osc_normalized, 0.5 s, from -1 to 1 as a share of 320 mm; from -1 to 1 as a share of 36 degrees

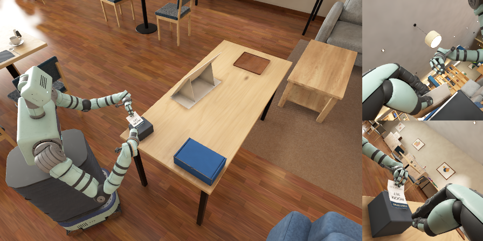R 494 -163 164, 20 42 -88, 38 80 47, 0, tips 12 33 104, 18 41 105, 4 41 105. L 522 64 99, 2 -88 -47, -1 47 -88, 0, tips 13 -35 103, 18 -43 105, 3 -44 105. Base. Camera 415 -977 1195, 27 60 -76, 91 -42 -1

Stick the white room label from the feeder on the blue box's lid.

[0.000, 0.000, 0.000, 0.000, 0.000, 0.000, 1.00, 0.000, 0.000, 0.000, 0.000, 0.000, 0.000, 0.000, 0.000, 0.000, -0.027, 0.067, 0.108, 0.000, 0.000, 0.000, 1.00, 0.000, 0.000, 0.000, 0.000, 0.000, 0.000, 0.000, 0.000, 0.000, 0.000, 0.000, 0.000]
